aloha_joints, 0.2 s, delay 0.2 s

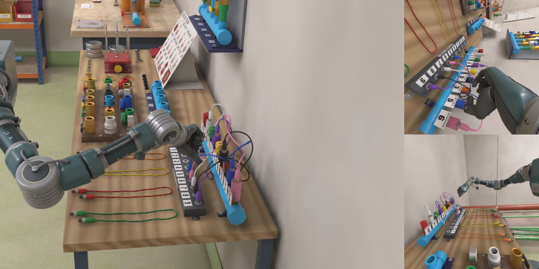R joints 54 58 -42 92 95 -56 -85, 641 -243 176, 68 0 -73, 2 100 1, 12, tips 17 28 106, 17 66 108, 6 43 74, -10 40 66, -21 39 59. Torso joints 647. Base. Camera 369 -1564 915, 18 88 -44, 98 -18 5
[0.941, 1.014, -0.730, 1.600, 1.659, -0.981, -1.484, 0.13, 0.017, 0.028, 0.106, 0.017, 0.066, 0.108, 0.006, 0.043, 0.074, -0.010, 0.040, 0.066, -0.021, 0.039, 0.059, 0.647, 0.000, 0.000, 0.000]

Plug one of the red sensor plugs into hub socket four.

[0.988, 1.017, -0.786, 1.647, 1.702, -1.201, -1.253, 0.13, 0.017, 0.027, 0.106, 0.017, 0.066, 0.108, 0.006, 0.043, 0.074, -0.010, 0.041, 0.065, -0.021, 0.039, 0.059, 0.647, 0.000, 0.000, 0.000]
